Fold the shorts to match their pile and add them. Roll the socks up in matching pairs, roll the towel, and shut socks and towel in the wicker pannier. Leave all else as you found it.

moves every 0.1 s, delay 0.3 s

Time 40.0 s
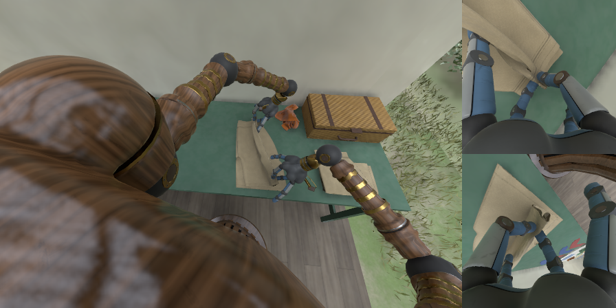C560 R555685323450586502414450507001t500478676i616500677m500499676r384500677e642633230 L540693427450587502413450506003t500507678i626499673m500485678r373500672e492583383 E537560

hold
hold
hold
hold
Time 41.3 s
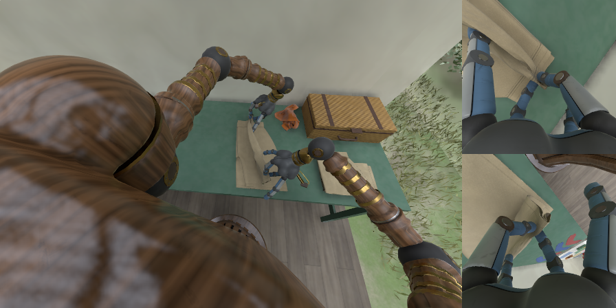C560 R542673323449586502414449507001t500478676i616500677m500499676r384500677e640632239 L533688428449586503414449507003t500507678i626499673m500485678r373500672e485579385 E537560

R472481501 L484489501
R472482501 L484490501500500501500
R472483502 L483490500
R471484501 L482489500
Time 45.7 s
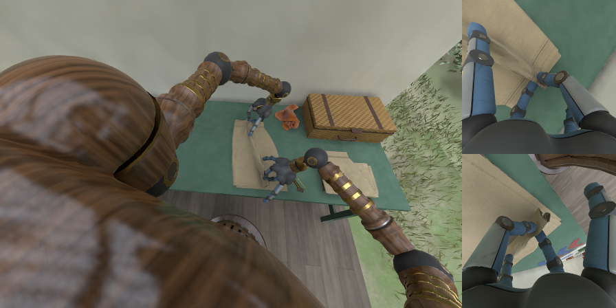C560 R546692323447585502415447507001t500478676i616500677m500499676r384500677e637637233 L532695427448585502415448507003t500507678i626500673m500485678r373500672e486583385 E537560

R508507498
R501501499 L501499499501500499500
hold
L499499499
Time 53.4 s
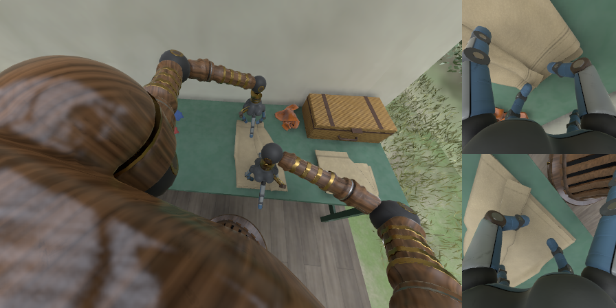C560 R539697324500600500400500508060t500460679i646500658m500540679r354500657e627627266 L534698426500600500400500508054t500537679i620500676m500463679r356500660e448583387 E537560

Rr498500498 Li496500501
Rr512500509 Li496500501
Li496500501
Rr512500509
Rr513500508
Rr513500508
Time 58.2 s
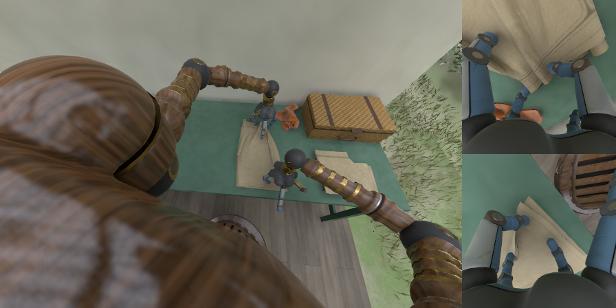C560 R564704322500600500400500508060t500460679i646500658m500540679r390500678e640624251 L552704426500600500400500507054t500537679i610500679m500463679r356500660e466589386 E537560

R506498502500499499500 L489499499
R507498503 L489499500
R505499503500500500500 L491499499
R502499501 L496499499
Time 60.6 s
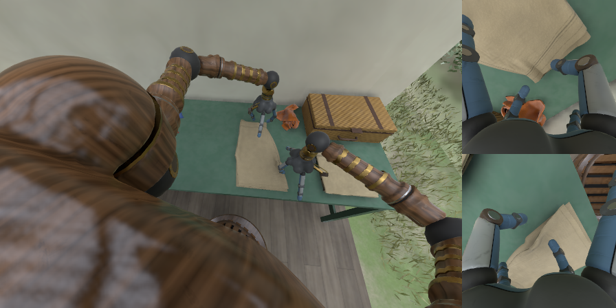C560 R583690334500600500400500493071t500455679i646500658m500546679r359500662e647611252 L547689423500600500402500521071t500546679i641500662m500455679r356500660e456579388 E537560

R504495505500484500500 L478495480499514500500e480492498
R502498506500484500500 L482498480500513501500
R501500507500483500500 L484500478500512501500
R500500507500483500500e498490511 L485500477499512501500
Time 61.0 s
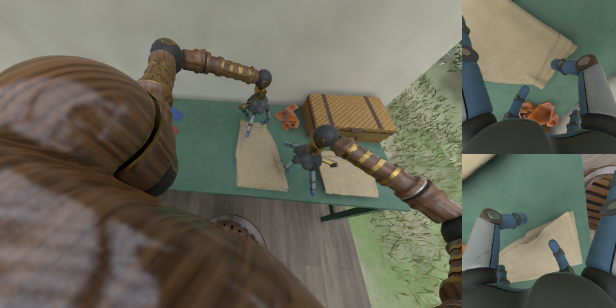C560 R588684336500600500405500468072t500455679i646500658m500546679r354500657e651604254 L536683416501600501409500542072t500546679i646500658m500454679r356500660e442573387 E537560

R498500508500484500500 L484500475499512500500
R497499509501484500500 L484500474500512500500
R497500509501483500500 L484500472500512500500e487496497
R497500509500483500500 L485499471500513500500e492494498
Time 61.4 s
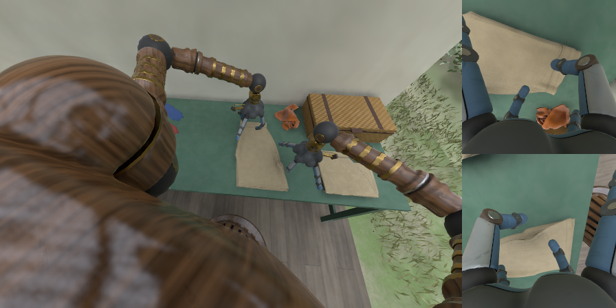C560 R588684340500600500417500445072t500455679i646500658m500546679r354500657e650600257 L529683407500600501419500559072t500546679i646500658m500454679r356500660e434571386 E537560

R496500509500484500500 L485500471499513501500
R496500510501484500500 L486501472499512501500
R495501511501483500500 L487501472500512500500
R494501510500483500500 L487502472500512500500
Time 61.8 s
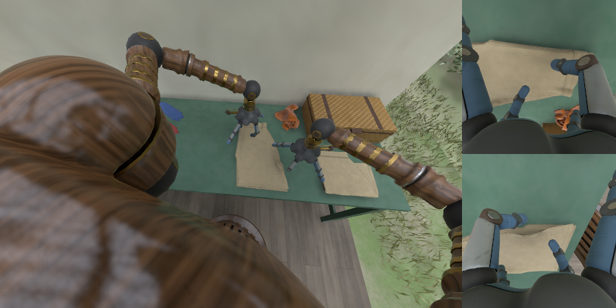C560 R587685344500600500431500428072t500455679i646500658m500546679r354500657e649597262 L523683397501600501430500571072t500546679i646500658m500454679r356500660e427568384 E537560

R493501510500484500500 L488502473499512500500e496498498
R493502510501484500500 L489503474499512500500e496496499
R492503510501484500500 L490503476500512500500
R491503510500483500500 L491503478500512501500
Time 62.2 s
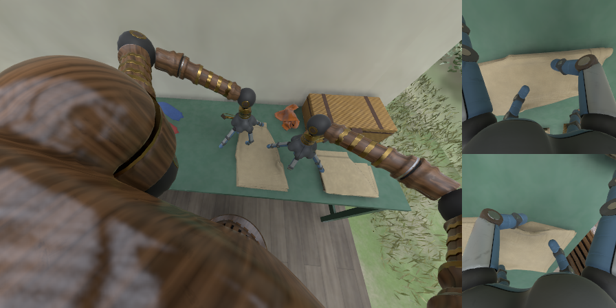C560 R584685349500600500455500411072t500455679i646500658m500546679r354500657e646595268 L516684383500600501447500585072t500546679i646500658m500454679r356500660e422567383 E537560

R491501511500483500500e490494516 L493502481500512501500
R491503510500484500500 L494504484500513500500
R490504510501484500500 L495505487500513500500
R489504509501484500500 L496506490500512500500
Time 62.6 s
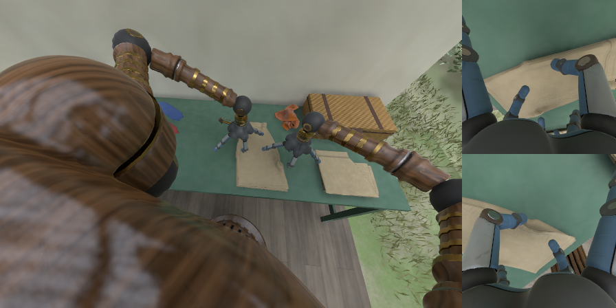C560 R581686354500600500479500402072t500454679i646500658m500546679r354500657e643594273 L512686373500600500463500593072t500546679i646500658m500454679r356500660e420566382 E537560

R486512508500487500500 L502513493500509500500
R482522508500491501500 L509522496500506500500
R485520506 L509519498
R494508502501499500500 L504508498500501501500
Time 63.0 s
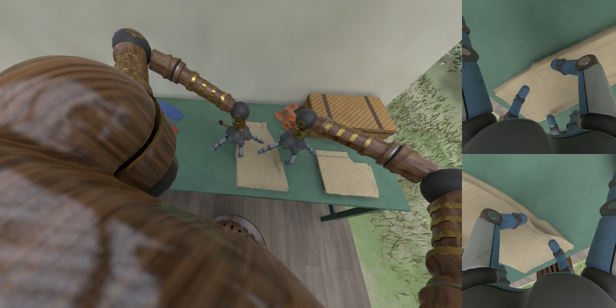C560 R576688359501600500504500400072t500455679i646500658m500546679r354500657e638592279 L510688368500600501482500598072t500546679i646500658m500454679r356500660e420566382 E537560

L501500498
hold
hold
hold
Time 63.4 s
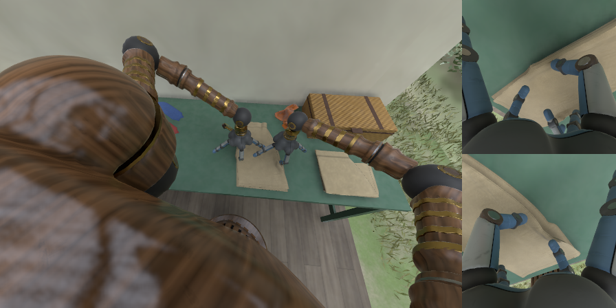C560 R570695362500600499512499401072t500454679i646500658m500546679r354500657e633596282 L512695367500600500488500599072t500546679i646500658m500454679r356500660e425571383 E537560

hold
L500500500
R500499499
hold
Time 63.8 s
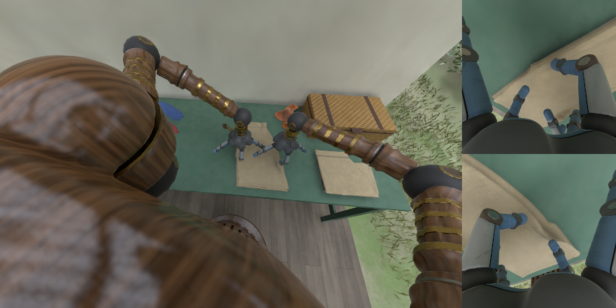C560 R570695362500600500512500401072t500455679i646500658m500546679r354500657e633596283 L512695367500600500488500599072t500546679i646500658m500454679r356500660e425571383 E537560

hold
R500504499500497500500 L500503499
R500509499500495500500 L501508498
R499511499500494500500e495502503 L502510498500500499500
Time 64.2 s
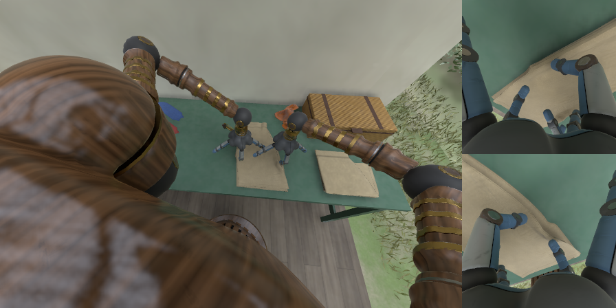C560 R570695362500600500512500401072t500455679i646500658m500546679r354500657e633596283 L512695367500600500488500599072t500546679i646500658m500454679r356500660e425571383 E537560

R500511499501494500500 L502510498
R500510498501494499500 L501510498
R499510498500495500500 L500509498
R499506499500497500500 L500505499
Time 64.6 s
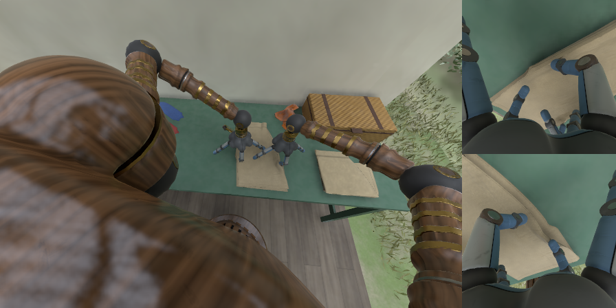C560 R570699362500600500518500402072t500455679i646500658m500546679r354500657e632598283 L513699367500600500488500599072t500546679i646500658m500454679r356500660e425574383 E537560

hold
hold
hold
hold
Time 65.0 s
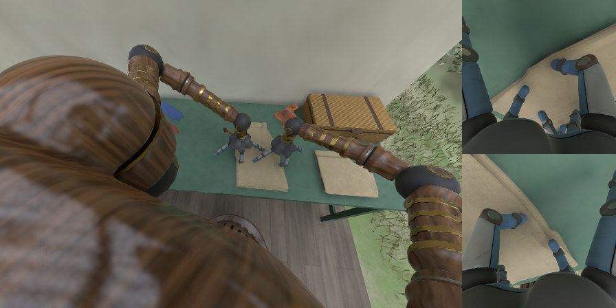C560 R570703362500600500525500403072t500455679i646500658m500546679r354500657e631599284 L513703367501600500488500599072t500546679i646500658m500454679r356500660e426577383 E537560

hold
R500501498 L500500498
R500502498 L500502498
R500503499 L500503499
R500503499 L501503499
R500503499 L501502499
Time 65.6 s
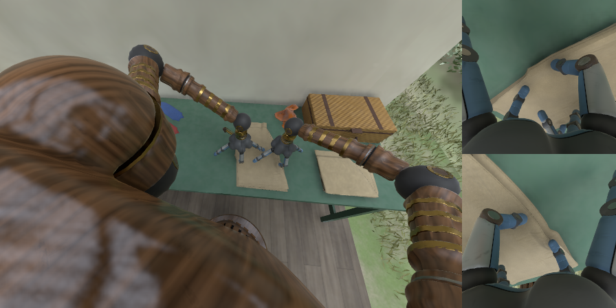C560 R570704362500600500525500403072t500455679i646500658m500546679r354500657e631599283 L513703367501600500488500599072t500546679i646500658m500454679r356500660e426577383 E537560

R500503499 L500502499
R500503499 L500503499
R500503498 L500503499
Rt500499501 L500503499
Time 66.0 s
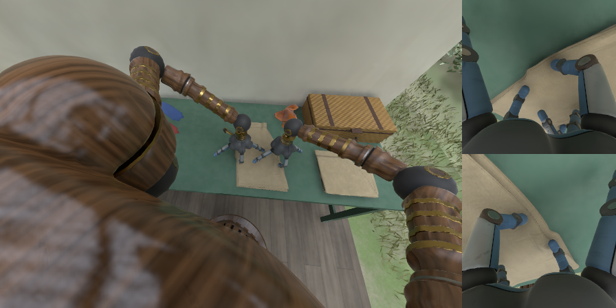C560 R570705362500600500525500403071t500455678i646500658m500546679r354500657e630600284 L513704367501600500488500599072t500546679i646500658m500454679r356500660e426578383 E537560

L500503499m499500500
Rt500499501
Lt500501501
R501502499t500498501
hold
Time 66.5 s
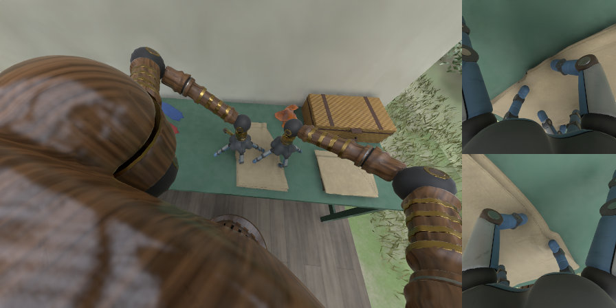C560 R570705362500600501525500403071t500455679i646500658m500546679r354500657e630601284 L513705368501600501488499599071t500545678i646500658m501455678r356500660e427579383 E537560

Lm498499501
hold
Lt500502501
Rm500501501
Rt500502501m500498501 Lt500498501m499502501r498500498
Rt500504500m500496500 Lt500496500m499505500
Rt500505500m500495500 Lt500495500
Rt500506500m500494500 Lt500494500m500506500
Rt500505500 Lt500495500m500505500
Rt500505500m500495500 Lt500495500m500505500
Rt500506500m500494500 Lt500495500m500505500
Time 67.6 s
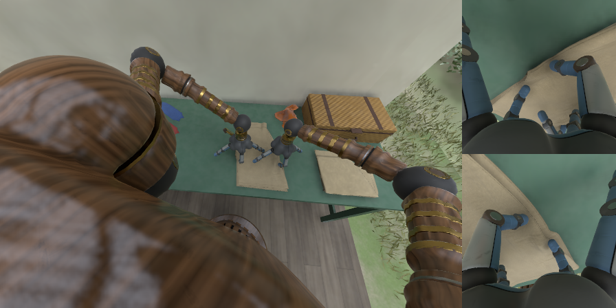C560 R570705363500600501525501403066t500458679i646500658m500543679r354500657e630601284 L513705368501600501488500599066t500542679i646500658m500457679r357500661e427579383 E537560

L500503498t500495500m500505500
Rt500501500m500494500 Lt500495500m500505500
Rm500494500 Lt500495500m500505500
Rm500494500 Lt500495500m500505500
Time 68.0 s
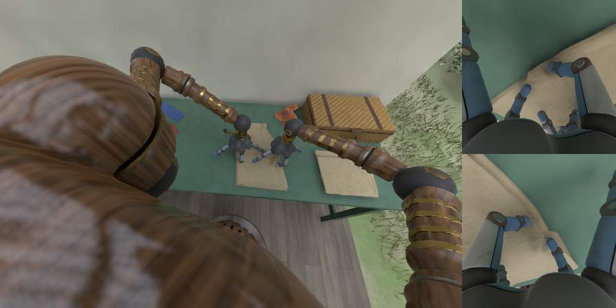C560 R570705363500600501525501403056t500463679i646500658m500539679r354500657e630601284 L513705368501600501488500599056t500537679i646500658m500461679r357500661e427579383 E537560

Rm500494500 Lt500500499m500505500
Rm500494500 Lt500501500m500505500
Rm500494500 Lm500505500
Rm500494500 Lm500505500
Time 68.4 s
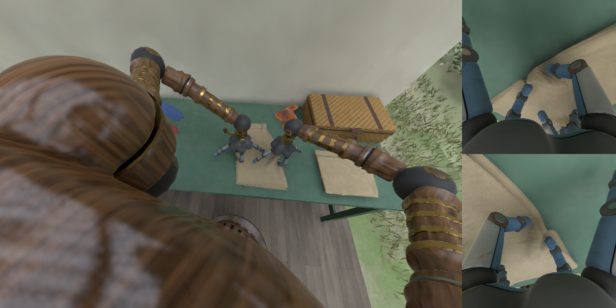C560 R570705363500600501525501403050t500464679i646500658m500534679r354500657e630601284 L513705368501600501488499599048t500533679i646500658m500465679r357500661e427579383 E537560

Rm500494500 Lm500505500
Rm500494500 Lm500506500
Rm501494500
R500502498m501494500 Lm500505500
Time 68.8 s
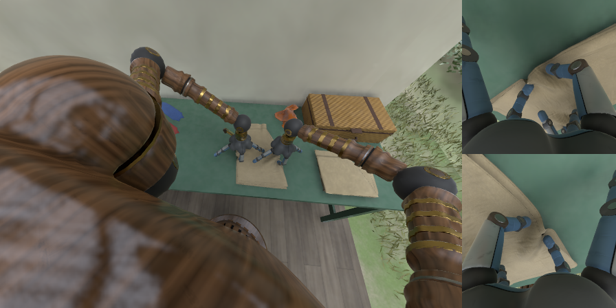C560 R570705363500600501525500403043t500464679i646500658m500527679r354500657e630601284 L513705368501600500488500599043t500533679i646500658m500470679r357500661e427579383 E537560

Rm501494500 Lm500505500
Rm500494500 Lm500505500
R500503499m500494500 Lm500505500
Rm500494500 Lm500506500
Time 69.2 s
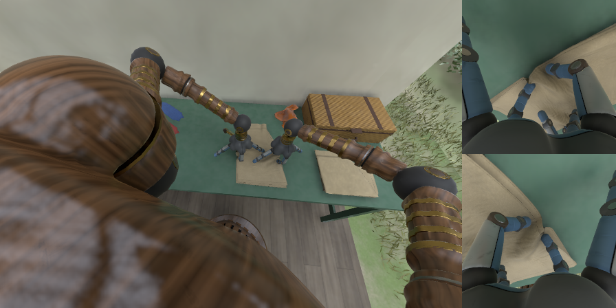C560 R570705363500600501525500403037t500464679i646500658m500521679r354500657e630601284 L513705368501600500488500599039t500533679i646500658m500474679r357500661e427579383 E537560

Rm500494500 Lm500506500
Rm500494500 Lm500506500
Rm500494501 Lt500495498i499500500m500507496
Rm501493501 Lt500485494i496500503m500518489r501500500
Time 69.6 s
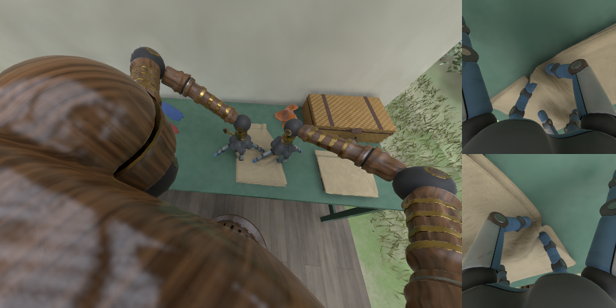C560 R570705363500600501525501403029t500464679i646500658m500513679r354500657e630601284 L513705368501600500488500599033t500533679i646500658m500480679r357500661e427579383 E537560

Rt500501500m501494501 L499502499t500477489i492500506m500528480r504500503
Rt500510496i497500502m501488491r503500503 Lt500480489i492500506m500526481r507500505
R500503498t500519492i494500505m500476482r507500506 L500501499t500486493i492500506m500520486r506500504
R501502498t500524488i492500506m500470475r507500506 L500502499t500487493i492500506r504500503
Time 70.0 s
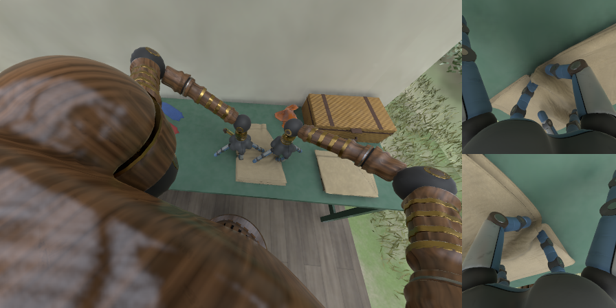C560 R570705363500600501525500403022t500464679i646500658m499505680r354500657e630601284 L513705368501600501488500599020t500528677i644500659m500489676r358500661e427579383 E537560

R501500498t500518491i492500506m500477482r508500506 L500502498i492500505
R501501498t500517491i492500506r508500506 L500503498i492500505r499500499
R501502498i492500505m500476481r508500506 Li492500505m500520485
R501502499i492500505r508500505 Li492500504
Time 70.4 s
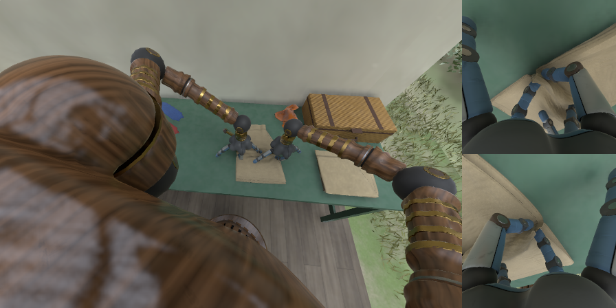C560 R570706362500600500525500403004t500472676i641500662m500495674r359500662e630601283 L513706367501600500488500599005t500520674i635500666m500495673r371500671e426579383 E537560

R501503499i492500505r508500505 Li492500504r498500499
Ri492500505r508500505 L500503499i493500504
R501503498i492500505r508500505
R501504498i491500504r508500504 Li495500503
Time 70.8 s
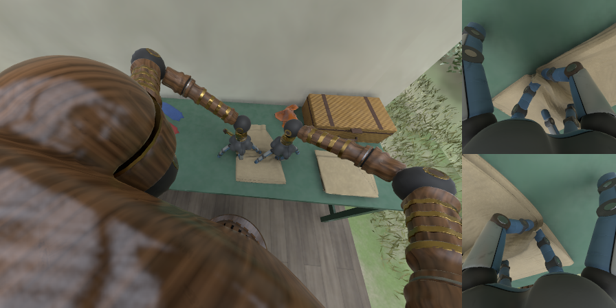C560 R570706362500600501525501403003t500472676i631500669m500495675r368500669e630601284 L513706367501600501488499599005t500520674i625500672m500495673r374500673e427580383 E537560

Ri492500504
Rr504500502
Rr505500502
Rr506500502 L499503499
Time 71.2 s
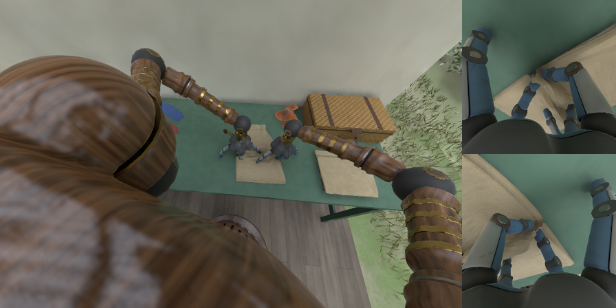C560 R570706363500600501525501403003t500472676i623500674m499495675r376500673e630601284 L514706368501600501488499599005t500520674i619500676m500495673r372500672e427580383 E537560

Rr505500502
hold
hold
L500503499
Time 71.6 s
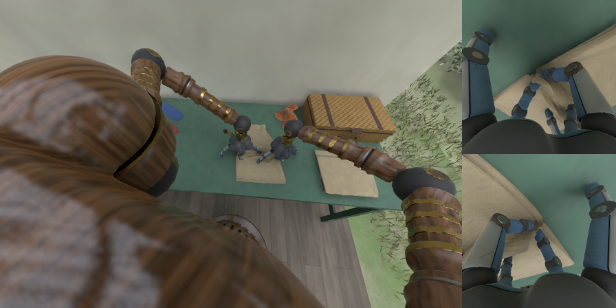C560 R570706363500600501525501403003t500472676i616500677m499495675r381500675e630601284 L513706368501600501488499599005t500520674i616500677m500495673r372500672e427580383 E537560

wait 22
L500504499
hold
hold
R501495498499501499500 L499494499499500500500
R501486498 L499485499
R501480499499501499500 L500480499499500501500
R500477499499502499500 L500477498
R500477498499502500500 L500476498
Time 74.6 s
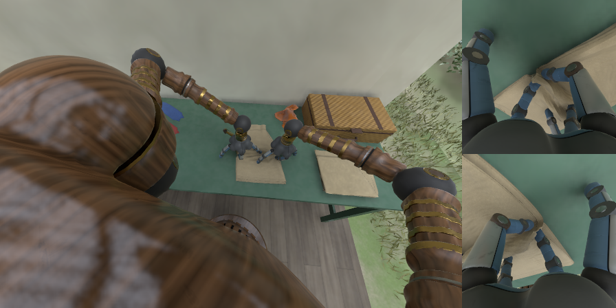C560 R570705362500600501525501403003t500472676i616500677m500495675r382500676e631601283 L513705368501600500488500599005t500521674i616500677m500495673r372500672e426579383 E537560

R500477498 L500477499
R500478499500502500500 L500478499
R500478499e502487504 L500478499
R500478499500502500500 L500478499
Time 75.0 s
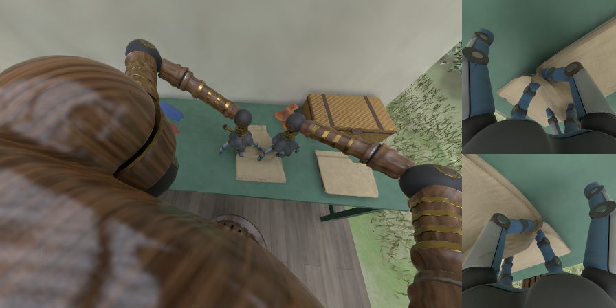C560 R570696362501600499523499403003t500472676i616500677m500495675r384500677e632597283 L513696367500600500488500599005t500521674i616500677m500496672r372500672e425572383 E537560

R500477499500502500500 L500478499
R500478499500502500500 L500478499
R501478499e500495502 L500478498e499483500
R500478499500502500500e501490503 L500477499e500483501
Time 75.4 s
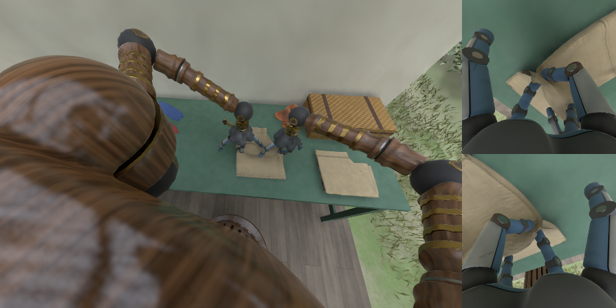C560 R570687362501600500520499402003t500472676i616500677m500495675r384500677e634591284 L513687367500600499488500599005t500521674i616500677m500496672r372500672e423565383 E537560

R500479498e501487503 L500479499e499485499
R500486499m500476481 L500487499
hold
hold
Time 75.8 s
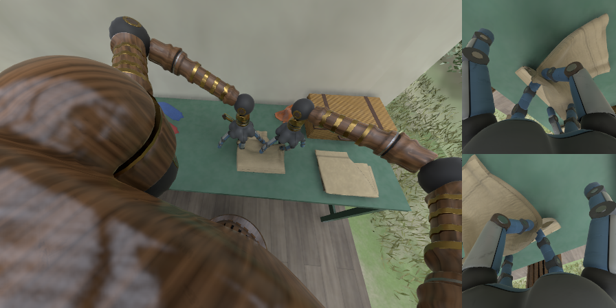C560 R570677362501600500518499402003t500472676i616500677m500495675r384500677e636587284 L513677368500600500488500599005t500521674i616500677m500496672r372500672e422558382 E537560

hold
L500499498
hold
L500499497
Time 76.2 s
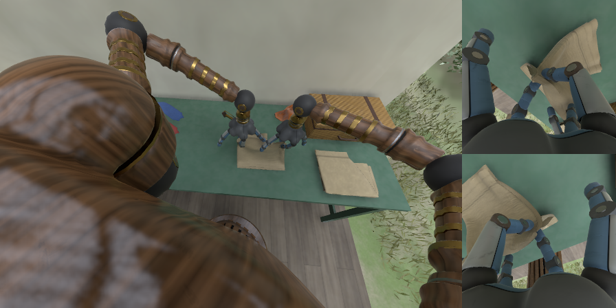C560 R570674362501600500517499402003t500472676i616500677m500495675r384500677e636585284 L513674368500600499488501599005t500521674i616500677m500496672r372500672e422556382 E537560

L500499497
hold
hold
R501483499500501500500 L499483499
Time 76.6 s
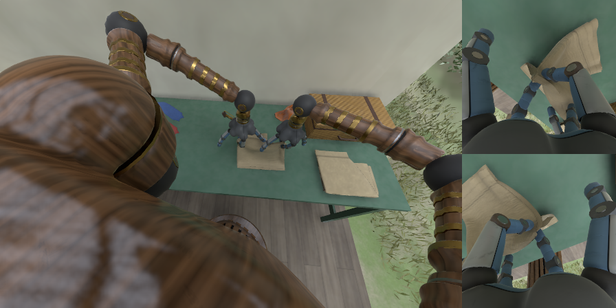C560 R570674362501600499517499402003t500472676i616500677m500495675r384500677e636585284 L513674367500600499488501599005t500521674i616500677m500496672r372500672e422556382 E537560

R501467499500502500500 L499467499
R501460498 L500460498
R501461498500501500500e503480503 L500462497e496474496
R501461499500502500500e502480501 L500462499e496473494
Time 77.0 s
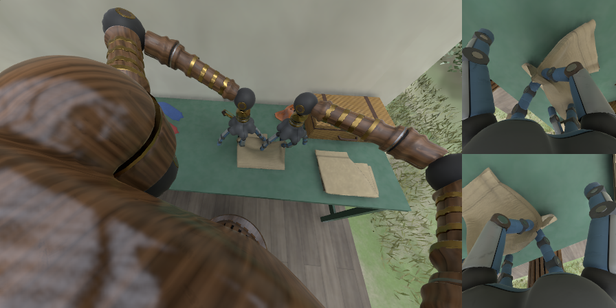C560 R570670362501600499517499401003t500472676i616500677m500495675r384500677e636584283 L513669367500600499488501599005t500521674i616500677m500496672r372500672e421554381 E537560

R501461500e501481502 L500462500500500500500e495475493
R502462500500501501500e501481502 L500462499e495476493
R501462499500501501500e501481501 L499462498e495477492
R501461499500502500500e500481502 L499462498e495479492
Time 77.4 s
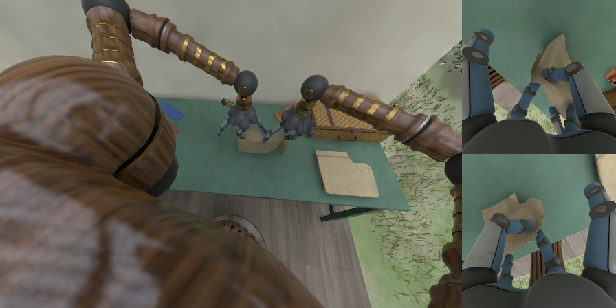C560 R570655362501600500515500401003t500472676i616500677m500495675r384500677e638575284 L513655367500600500488500599005t500521674i616500677m500496672r372500672e419542379 E537560

R501465498e499483502 L500464498e496481492
R501477499 L500477499e498488495
hold
hold
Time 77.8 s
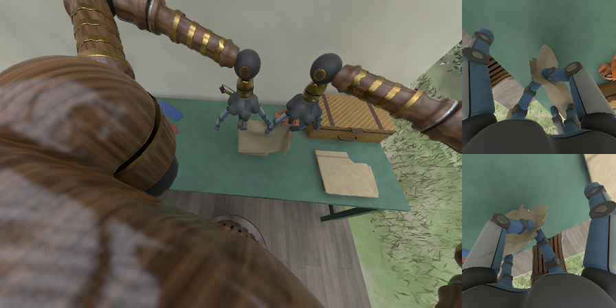C560 R570637363500600500512500401003t500472676i616500677m500495675r384500677e639566284 L513637367500600500488500599005t500521674i616500677m500496672r372500672e415531375 E537560

hold
R501499498
B501497500
B504490500
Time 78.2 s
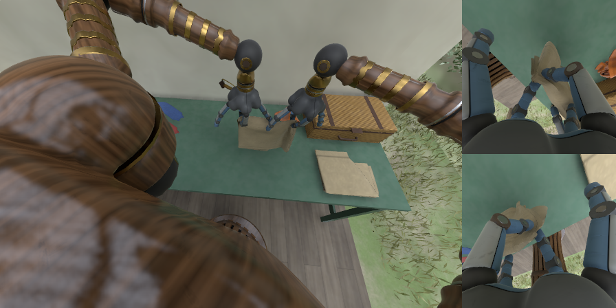C560 R570633363500600500512500401003t500472676i616500677m500495675r384500677e639563284 L513633367500600499488501599005t500521674i616500677m500496672r372500672e415527373 E537560

B507481500
B511473500
B514466499
B516459499
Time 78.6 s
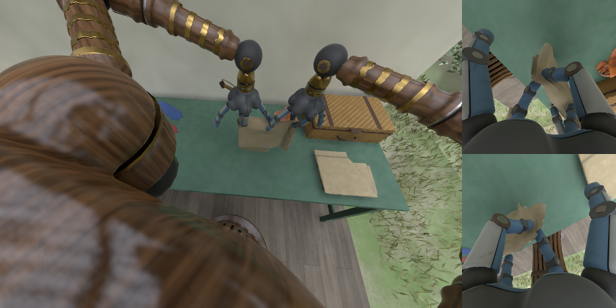C560 R571632362500600500512500401003t500472676i616500677m500495675r384500677e640563284 L514633367500600499488501599005t500521674i616500677m500496672r372500672e415527373 E537560

B518453499
B520448500
B522444500
B524441499
